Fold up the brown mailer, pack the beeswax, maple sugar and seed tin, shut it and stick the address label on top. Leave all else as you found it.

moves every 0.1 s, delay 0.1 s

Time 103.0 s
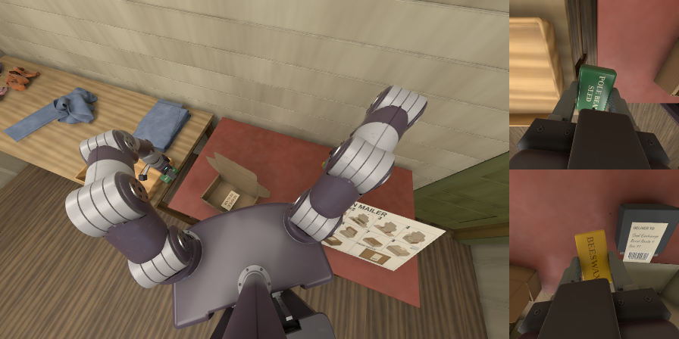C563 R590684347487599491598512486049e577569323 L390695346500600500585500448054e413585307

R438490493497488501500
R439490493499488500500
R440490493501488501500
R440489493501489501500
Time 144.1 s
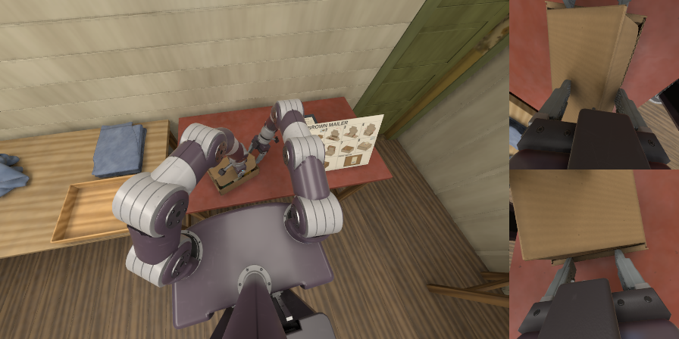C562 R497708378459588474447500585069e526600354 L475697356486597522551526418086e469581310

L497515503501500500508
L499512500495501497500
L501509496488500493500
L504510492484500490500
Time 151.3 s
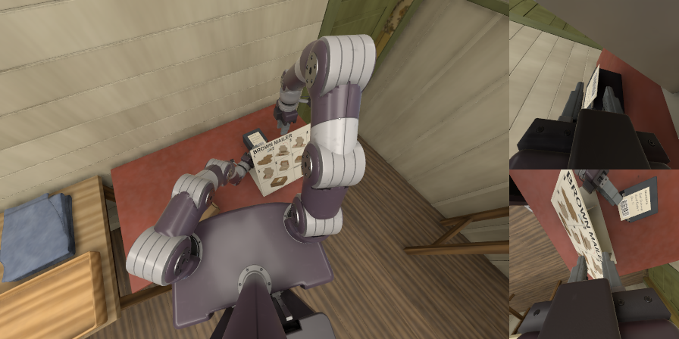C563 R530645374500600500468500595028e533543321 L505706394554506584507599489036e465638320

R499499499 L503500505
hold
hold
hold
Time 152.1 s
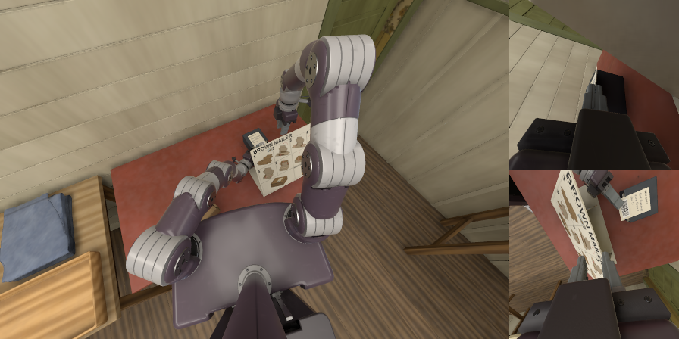C563 R530645375500600500468500595028e534543321 L507706397554506584507599489000e466641319

L500493498494500497500
L500483497489500494500
L501471495485500491500
L501464493483500490500
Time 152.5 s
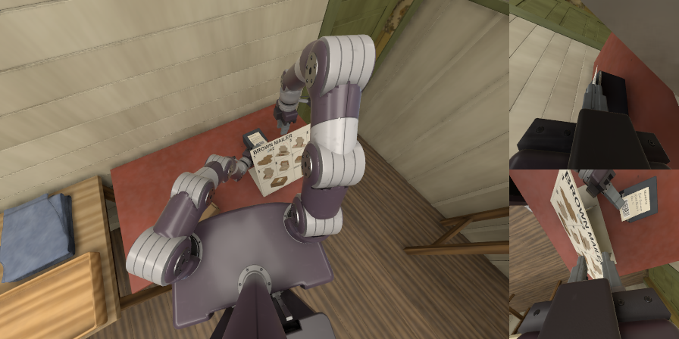C563 R530645374500600499468500595028e533543320 L506700395554514583514596475000e467628322

L490456495488500493500
L477455496495501497500
L466463489499503499500
L459473480500504500500
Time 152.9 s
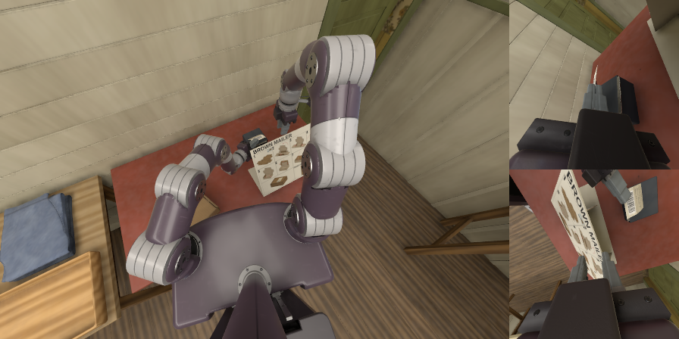C563 R530645375500600500468500595028e533543321 L498683393556520581519591464000e461606326

L456481472500506499500
L457485467500508499500
L462489461500509499500
L467492455500509499500
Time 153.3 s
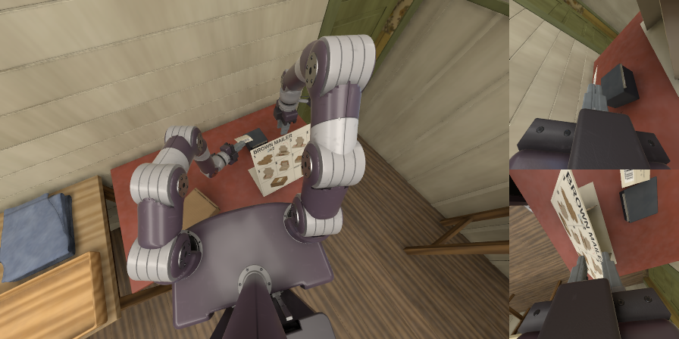C563 R530645375500600500468500595028e534543321 L481677379563521575516591462000e444598325

L472495451500509499500
L476497449500509499500
L478497448500509499500
L480497451500508499500
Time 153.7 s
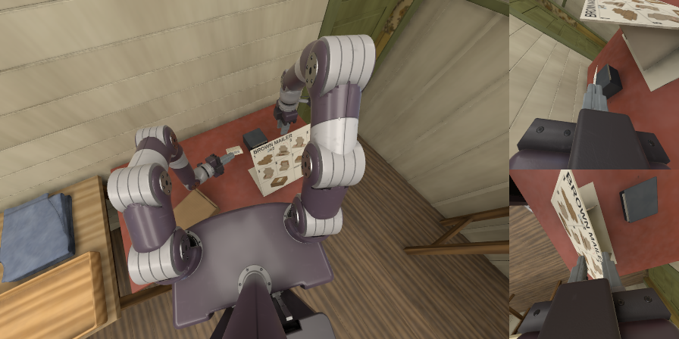C563 R530645375500600500468500595028e534543321 L471676361570521568512591460000e432596322

L488497469501506499500
L496498488
hold
hold
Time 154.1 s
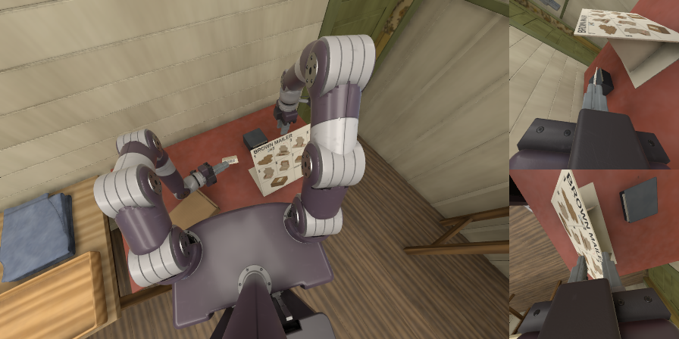C563 R530645375500600500468500595028e534543321 L467676351575520563510591459000e421596318

L500499499500500500500
L500499498
B499500503
B496501512
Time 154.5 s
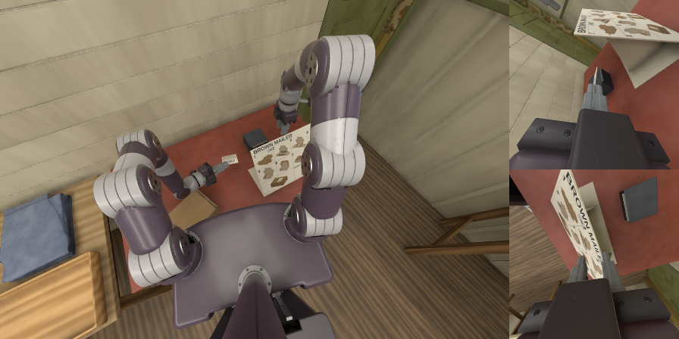C563 R530645375500600500468500595028e534543321 L467676351575520563510591459000e421596318

B492501525
B488502539
B485502551
L499499498 B482503560
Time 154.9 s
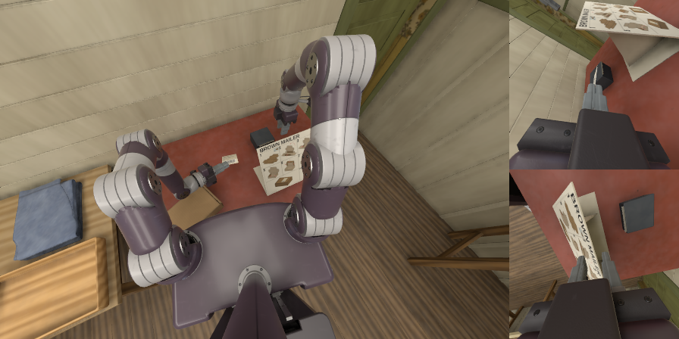C563 R530645374500600500468500595028e534543320 L467676350575520563510591459000e421596317

B479503569
B477503574
B477503577
B477503577
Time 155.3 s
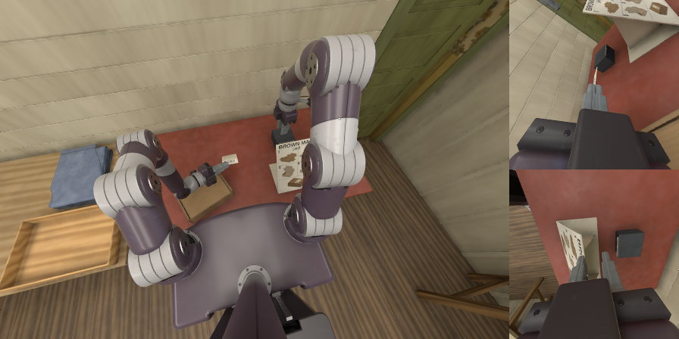C563 R530645374500600500468500595028e536543321 L467676351575520563510591459000e423596321

B477503575
B478502569
B481502562
B484502553
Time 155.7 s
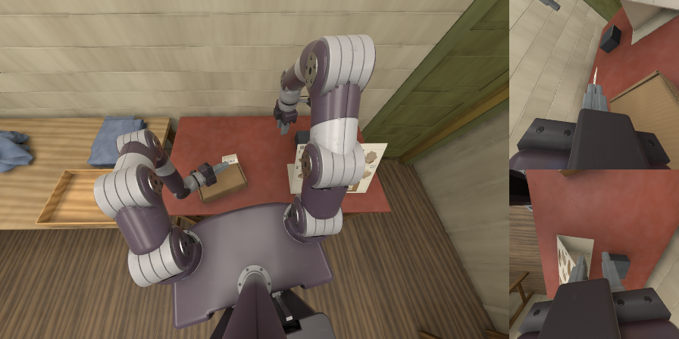C562 R530644375500600500468500595028e534543321 L467676351575520563510591459000e421596318

B487502542
B491502529
B496501515
hold
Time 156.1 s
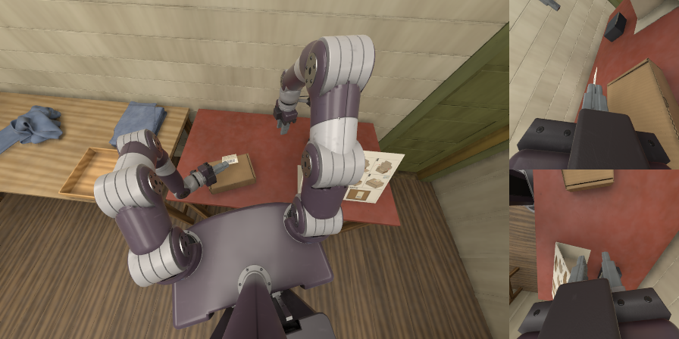C562 R530644375500600500468500595028e534543322 L467676351575520563510591459000e421596319

hold
hold
hold
hold
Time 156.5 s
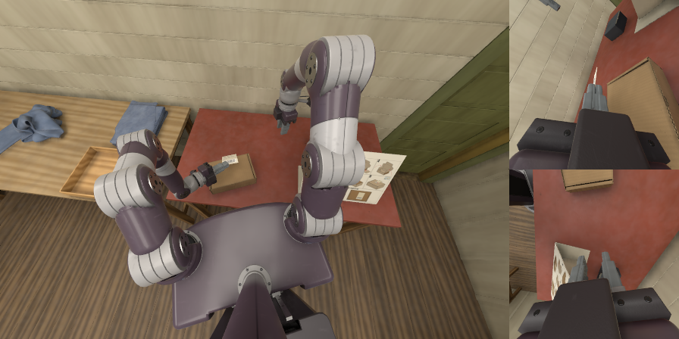C563 R530645375500600500468500595028e534543321 L466676351575520563510591459000e421596317

hold
hold
hold
L497515498500497500500
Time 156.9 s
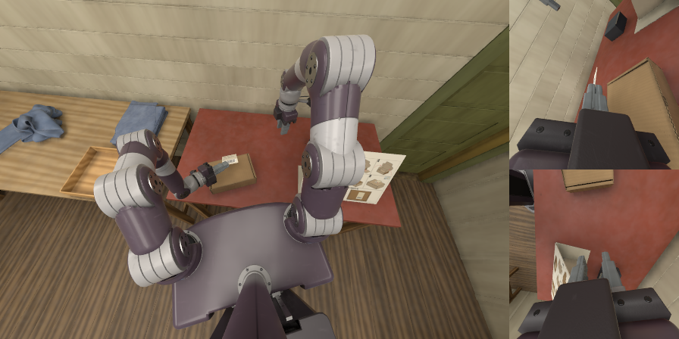C563 R530645375500600500468500595028e534543321 L467676351575520563510591459000e421596318

L494531497500495500500
L495536497
L498531497498498500500
L500526497493499499500
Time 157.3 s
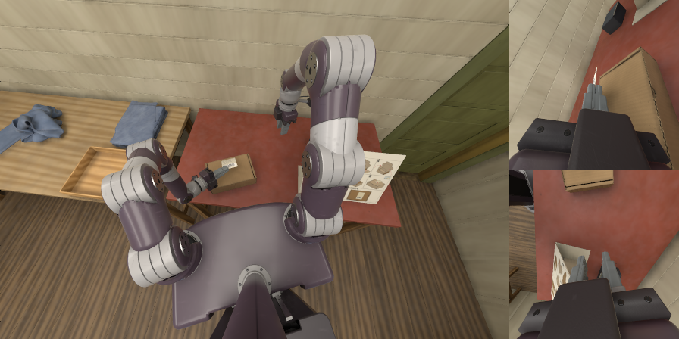C563 R530645375500600500468500595028e534543321 L465689350572520566513590459000e420609318

L502523495488500497500
L503521492484500496500
R498502498 L502519491483500496500
R484519497500501500500 L502516490486500497500
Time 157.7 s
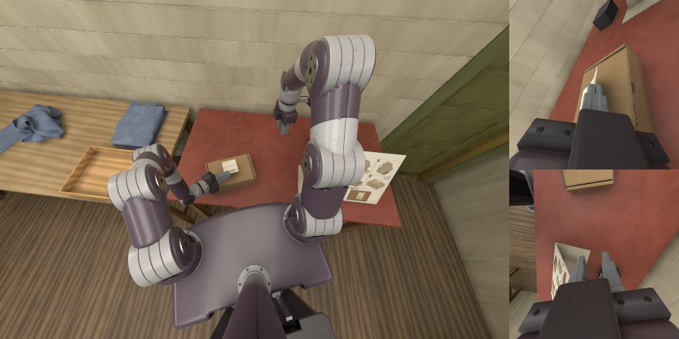C563 R530645375500600500468500595028e534543321 L466699348573529561517579441000e420614318

R469537496500502500500 L502512491490500498500
R462546495500502500500 L502506494494500499500
R461547494501502500500 L501501497497500499512
R461547494501503500500 L500498498
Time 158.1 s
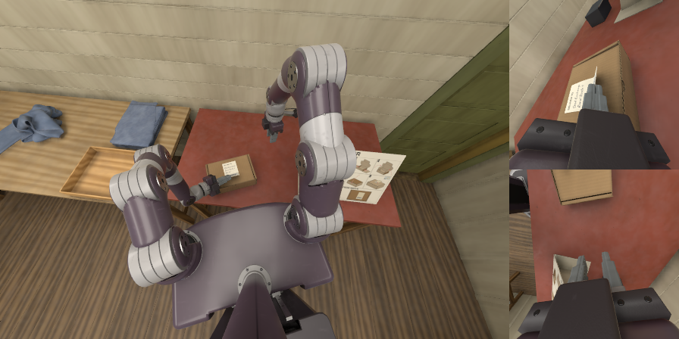C563 R518660373500600499470501595028e528549327 L466702346574534558519573434000e420615318

R461547494501503501500 L500496499
R461547494501502501500
R461545494501502501500 L498498497
R460535492 L489496487
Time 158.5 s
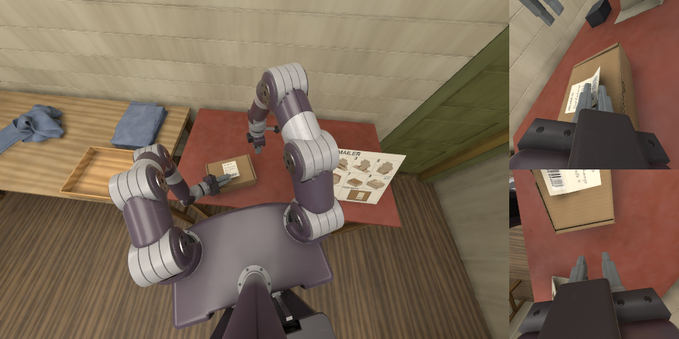C563 R501681371501600499473501596028e516563335 L466701346574534558520572434012e420614319

R459524489 L478491479500499502518
R458518488 L469483485495491510500
R459517488 L463477496490482519500
R461519488 L461475500487478523500
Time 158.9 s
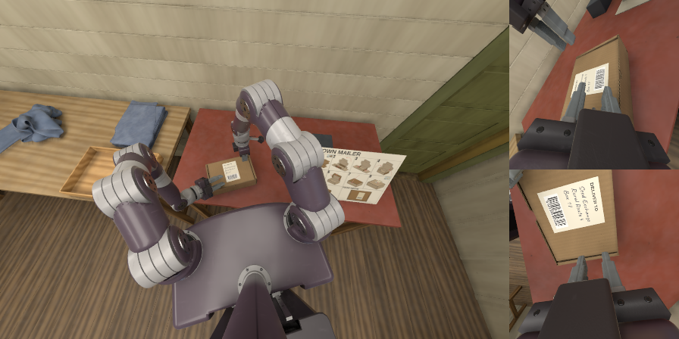C563 R484691368501600500474500597028e504574336 L456697340565543563519571432030e413607314

R463522488 L460478500486477524500
R465526488 L458482499485476525500
R468527489 L456485498485476525500
R480522493 L454486497486476525500
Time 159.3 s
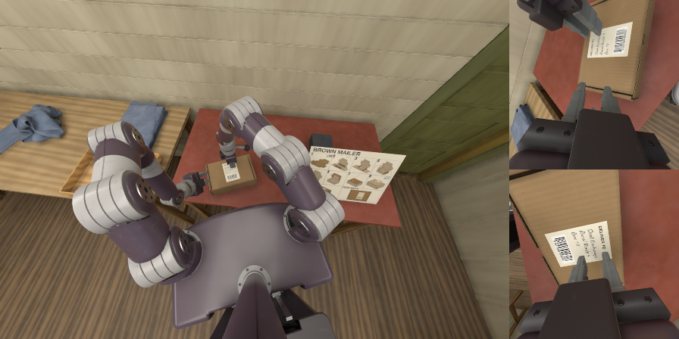C563 R467703363501600500474500597028e490587333 L435687340516574565520562424030e423576310

R493514497 L457486496487478524500
R500508499 L474490497491485515500
R501504499
R502497495
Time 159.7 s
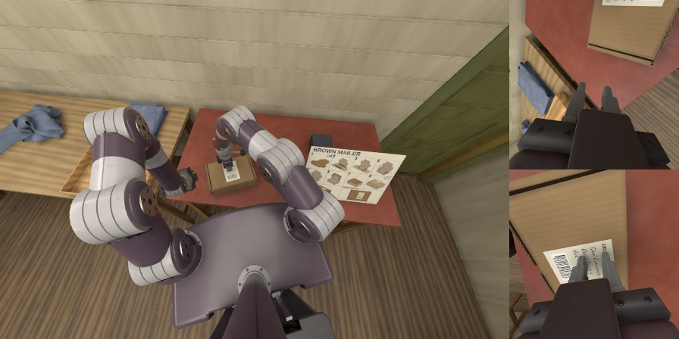C563 R465707362500600500474500597028e488591333 L424684339487582556524557421030e430568308

R504493490
R506493481 L500499499500500501500
R508499473
R506505479
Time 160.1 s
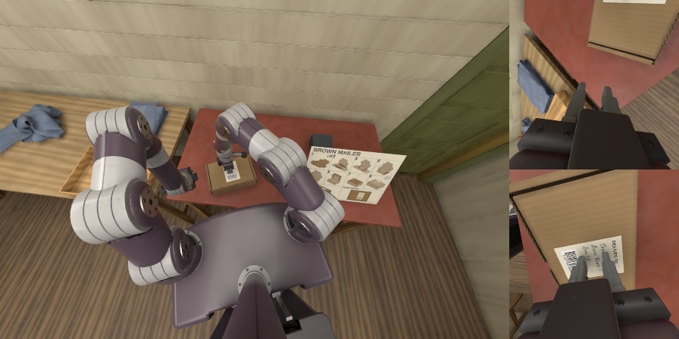C563 R466706356500600500474500597028e489587331 L424684339486582555524557421030e432567308

R503509492
hold
R501499500
R504479501
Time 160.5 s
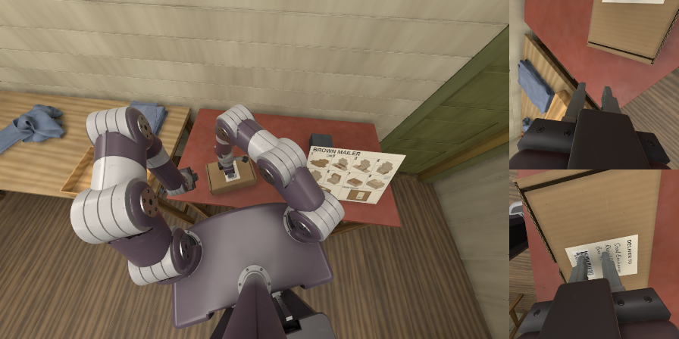C562 R467708353499600500474499597028e487587330 L423684340486582555524557421030e432567309

R509456502500500500540
R523449505500500500540
R537457508500500499537
R548467512
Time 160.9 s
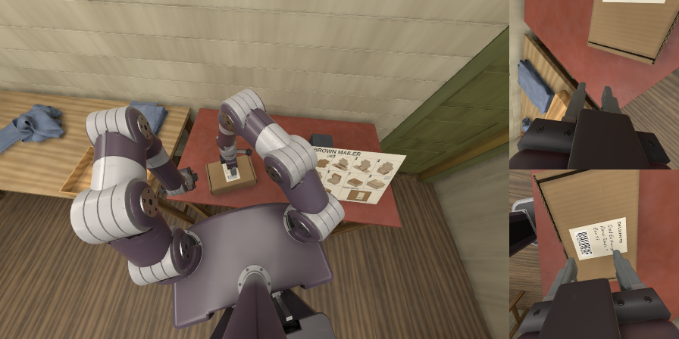C563 R474692355499600501474499597068e493575328 L424684339486582555524557421030e432567308

R554474514
R556478515
R553480513
R534487507
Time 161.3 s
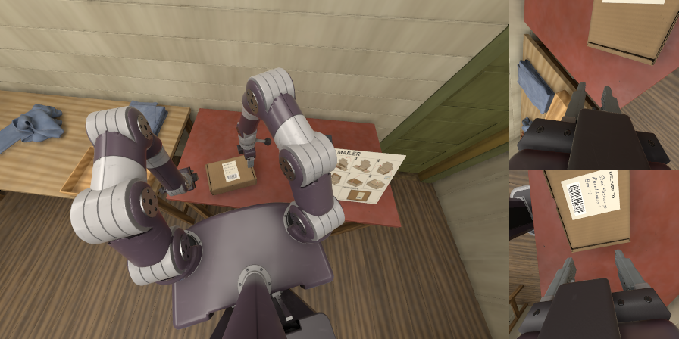C563 R498680361499600500474499597069e511561330 L423684339486582555524557421030e431567308

R513495502
R502499500
hold
hold
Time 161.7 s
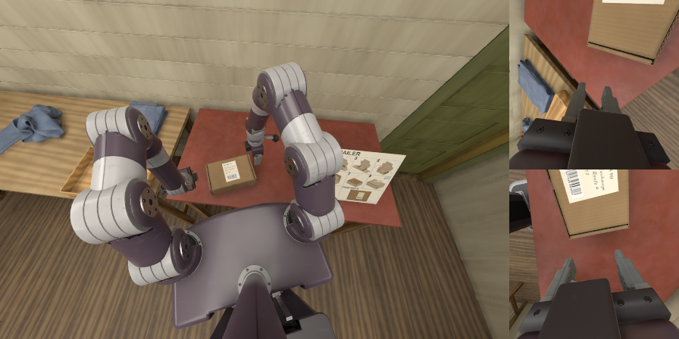C563 R501679362500600500474500597069e513560331 L423684339486582555524557421030e432567308

hold
R502499498
R503498498 L502499499
hold
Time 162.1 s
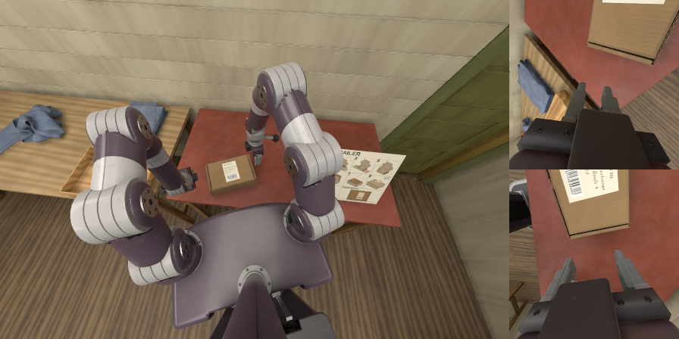C563 R501679361500600500474500597069e513560331 L423684339486582555524557421030e431567308

hold
hold
hold
hold
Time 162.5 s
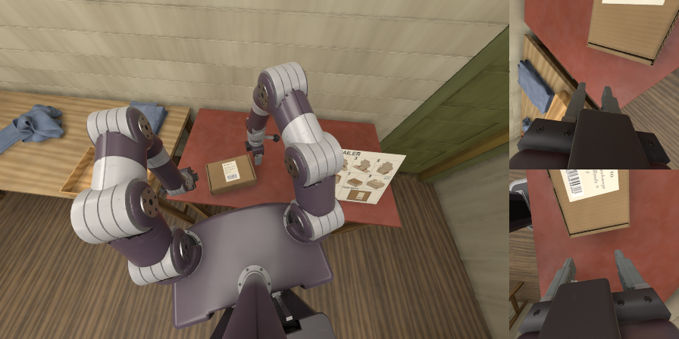C563 R501679361500600500474500597069e514560331 L424684339486582555524557421030e432567308

hold
hold
hold
hold
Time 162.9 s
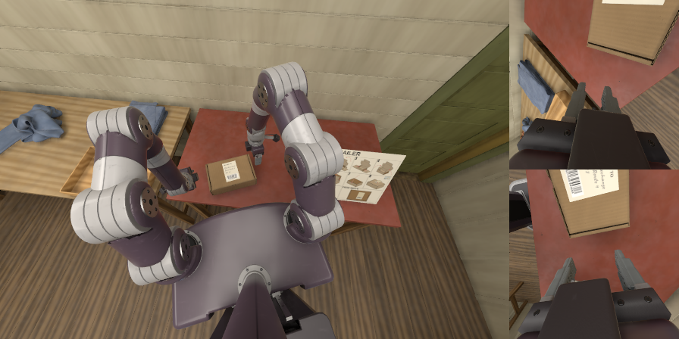C563 R501679361500600500474500597069e514560331 L424684339486582555524557421030e432567308

done
